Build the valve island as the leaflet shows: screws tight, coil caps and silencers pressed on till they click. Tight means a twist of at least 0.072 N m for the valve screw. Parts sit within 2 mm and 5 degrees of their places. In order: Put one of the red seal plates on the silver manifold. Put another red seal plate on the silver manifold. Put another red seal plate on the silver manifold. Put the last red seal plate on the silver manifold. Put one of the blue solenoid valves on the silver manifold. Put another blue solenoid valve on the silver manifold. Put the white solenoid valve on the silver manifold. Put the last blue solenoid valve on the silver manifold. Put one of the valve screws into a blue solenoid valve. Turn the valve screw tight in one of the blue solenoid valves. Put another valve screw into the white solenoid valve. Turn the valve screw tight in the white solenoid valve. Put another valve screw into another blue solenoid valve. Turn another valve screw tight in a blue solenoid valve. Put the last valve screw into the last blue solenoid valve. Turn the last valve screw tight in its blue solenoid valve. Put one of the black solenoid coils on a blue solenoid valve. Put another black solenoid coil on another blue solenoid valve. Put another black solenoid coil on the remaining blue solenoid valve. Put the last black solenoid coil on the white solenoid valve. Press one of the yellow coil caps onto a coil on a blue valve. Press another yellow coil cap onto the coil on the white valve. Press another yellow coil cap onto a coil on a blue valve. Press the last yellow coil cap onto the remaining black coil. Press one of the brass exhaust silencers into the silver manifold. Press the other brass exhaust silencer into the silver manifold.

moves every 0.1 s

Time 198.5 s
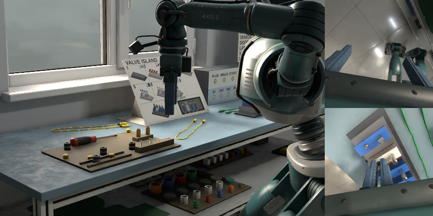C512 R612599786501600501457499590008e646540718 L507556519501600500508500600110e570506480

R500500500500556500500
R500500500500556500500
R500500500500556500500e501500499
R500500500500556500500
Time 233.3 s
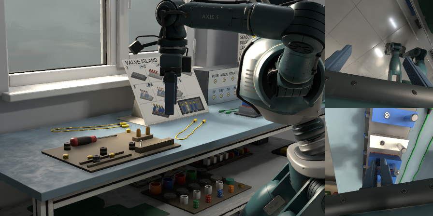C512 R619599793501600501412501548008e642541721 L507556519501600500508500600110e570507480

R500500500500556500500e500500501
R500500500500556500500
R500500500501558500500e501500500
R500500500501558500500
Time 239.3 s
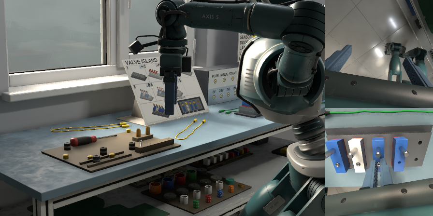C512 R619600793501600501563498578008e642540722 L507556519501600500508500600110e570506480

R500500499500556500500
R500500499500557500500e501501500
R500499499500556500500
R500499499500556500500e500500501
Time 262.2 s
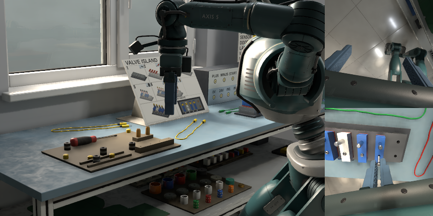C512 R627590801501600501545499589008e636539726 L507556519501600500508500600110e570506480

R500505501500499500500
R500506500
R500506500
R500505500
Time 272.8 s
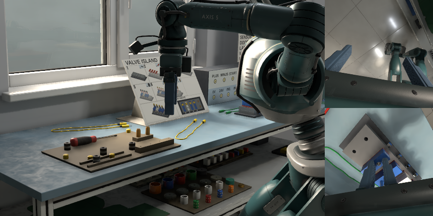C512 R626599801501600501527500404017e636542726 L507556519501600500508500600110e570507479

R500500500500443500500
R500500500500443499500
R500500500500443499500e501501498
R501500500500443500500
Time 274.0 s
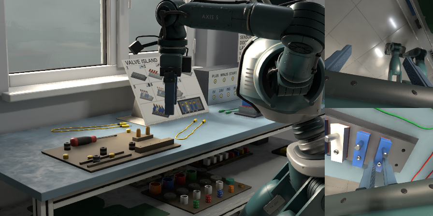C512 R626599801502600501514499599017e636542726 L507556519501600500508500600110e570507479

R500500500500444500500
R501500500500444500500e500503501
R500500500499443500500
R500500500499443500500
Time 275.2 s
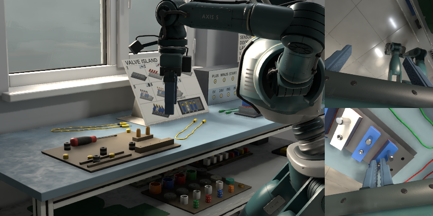C512 R627599801501600501488499599008e636541726 L506556519501600500508500600110e570507480

R500500500500557500500
R500500500500557500500e500502498
R500500499501556500500
R500500499501556500500
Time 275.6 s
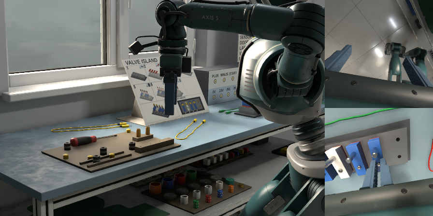C512 R627599801502600501576498565008e636542726 L507557519501600500508500600110e570507480

R500499499500557500500e499501500
R500499499500557501500
R499499499500557501500
R499499499500557500500
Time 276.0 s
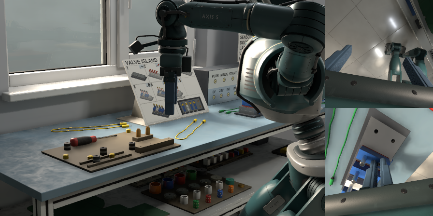C512 R627599801501600501599499484008e636542726 L507556519501600500508500600110e570507479

R499499499500557500500e500501499
R499499499500557501500
R499499499500557501500
R499499499500557500500e499501501
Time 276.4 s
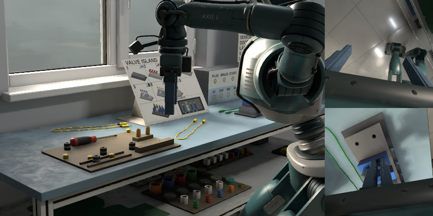C512 R627599801502600501560500420008e636542726 L507556519501600500508500600110e570507479

R499499499500557500500
R499499499501557501500
R499499500501557501500
R499499500500557501500e499501500
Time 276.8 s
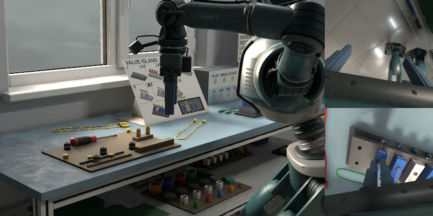C512 R627599801502600501466502406008e636542726 L507556519501600500508500600110e570507479

R499499500500553500500
R499499500500532500500
R499499500500511500500
hold
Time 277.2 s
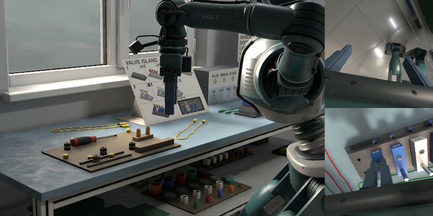C512 R627599801502600501424502435008e636542726 L507556519501600500508500600110e570507479

hold
R499499500500475501510
R499499500500451500509e501502499
R499499500500443500500
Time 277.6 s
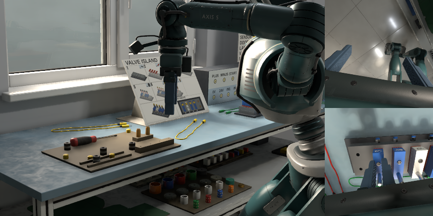C512 R627599801501600501443501418013e636542726 L507556519501600500508500600110e570507480

R501500500499443500500
R501500500500443500500
R500500500500444500500e500503500
R501500500500444499500
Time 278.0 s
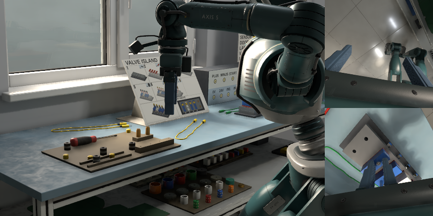C512 R626599801501600501527501404017e636542726 L506556519501600500508500600110e570507480

R500501500500443500500
R500500500499443500500
R500500500500443499500e500500501
R500500500500443500500
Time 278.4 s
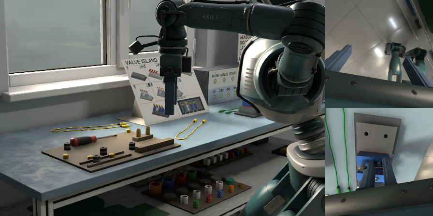C512 R626599801502600501595499469017e636542726 L507556519501600500508500600110e570507479

R501500500500443500500
R500500500500443500500e500501501
R500500500500443500500
R500500500500443500500
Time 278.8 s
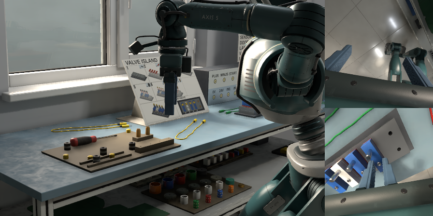C512 R627599801501600501585498553017e636542726 L506556519501600500508500600110e570507480

R500500500500443499500e500501500
R500500500499443499500
R500500500499443500500
R500500500500444500500
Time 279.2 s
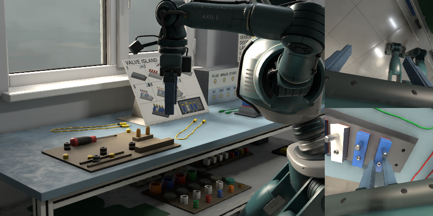C512 R626599801501600501513499599017e636542726 L506556519501600500508500600110e570507480

R500500500500444500500e500502500
R500500500499443500500
R500500500499443500500
R500500500500444499500
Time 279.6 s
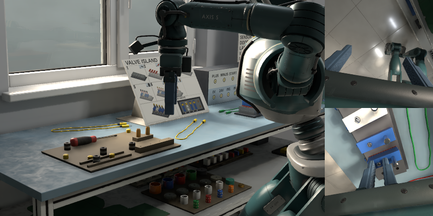C512 R627599801501600501441500581017e636541726 L507556519501600500508500600110e570507479

R500500500500451500483e500502500
R500500500500492500500
R500500500500535500500
R500500500500553500500e499501500
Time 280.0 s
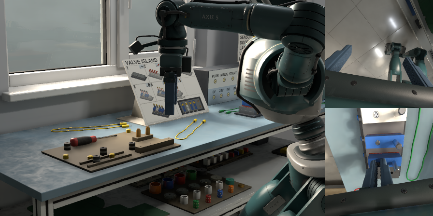C512 R627599801502600501423501564008e636541726 L507556519501600500508500600110e570507479

R500500500501556500500
R500500500501556500500
R500500500500558501500e499501501
R500500500500557501500
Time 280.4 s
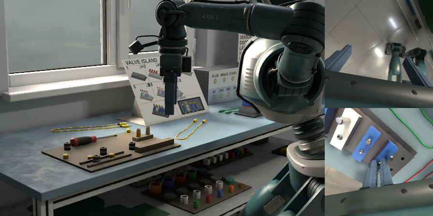C512 R627599801501600501499499600008e636542726 L506556519501600500508500600110e570507479

R500500500501556500500
R500500500501557500500e502501498
R500500500500557500500
R500500499500557500500
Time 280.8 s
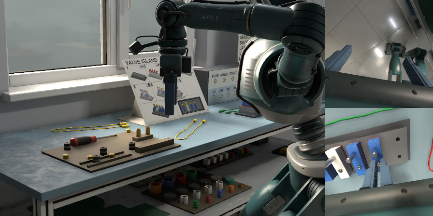C512 R627599801501600501576498565008e636542726 L507557519501600500508500600110e570507480

R500500499500557500500e500501500
R500500499500558500500
R499499499500556500500
R499499499501557500500e501502499
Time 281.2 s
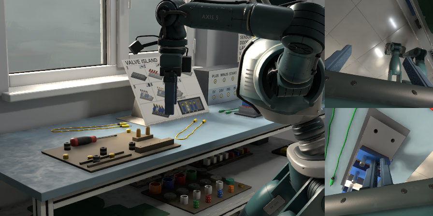C512 R627599801502600501599499483008e636541726 L507556519501600500508500600110e570507480

R499499499501556500500
R499499499500557501500
R499499499500557501500
R499499499500557501500e500501500
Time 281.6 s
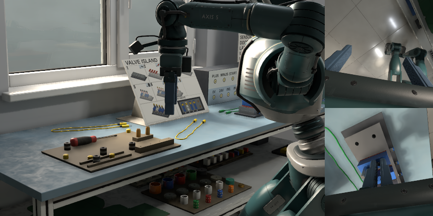C512 R627599801502600501551500414008e636542726 L507556519501600500508500600110e570507479

R499499499500557501500
R499499500500557500500
R499499500500557500500e500502500 Le500500499
R499499500501556501500
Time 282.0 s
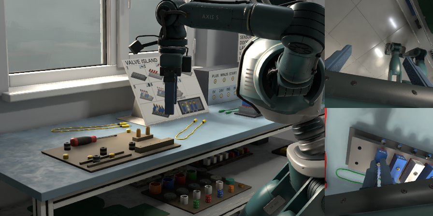C512 R627599801502600501466501406008e636542726 L506556519501600500508500600110e570507479

R499499500501553501500
R499499500500532500500
R499499500500511500500
hold
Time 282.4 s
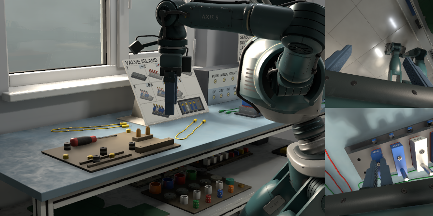C512 R627599801502600501425502434008e636542726 L507556519501600500508500600110e570507479

hold
R499499500500476500510
R499499500500451500509e500502501
R499499500500444500500
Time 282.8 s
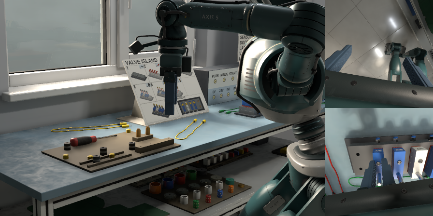C512 R626599801502600501454502411017e636542726 L507556519501600500508500600110e570507479

R501500500500444500500
R501500500499443500500
R501500500499443500500e499502499
R500501500500443500500 Le501497501
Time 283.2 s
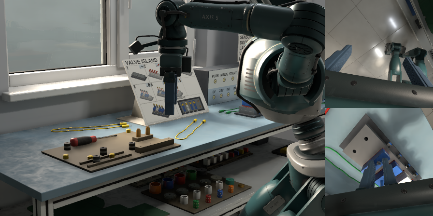C512 R626599801501600501537500407017e636542726 L506556519501600500508500600110e570507479

R500500500500443500500
R500500500500443499500
R500500500500443499500e501500498
R501500500500443500500
